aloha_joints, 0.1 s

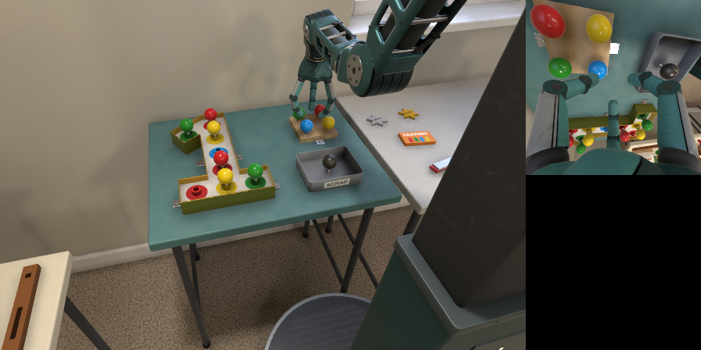R joints 0 18 74 -12 -65 -155, 511 -12 112, -16 7 -98, -91 38 18, 50, tips 0 -33 152, 29 17 152, -29 17 152. Torso joints 794. Base. Camera -258 323 637, 71 -18 -68, -25 -97 -1
[0.001, 0.322, 1.292, -0.216, -1.138, -2.702, 0.34, 0.000, -0.033, 0.152, 0.029, 0.017, 0.152, -0.029, 0.017, 0.152, 0.794, 0.000, 0.000, 0.000]

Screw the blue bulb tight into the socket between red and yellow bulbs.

[0.004, 0.387, 1.169, -0.207, -1.070, -2.710, 0.34, 0.000, -0.034, 0.152, 0.029, 0.017, 0.152, -0.029, 0.016, 0.152, 0.794, 0.000, 0.000, 0.000]
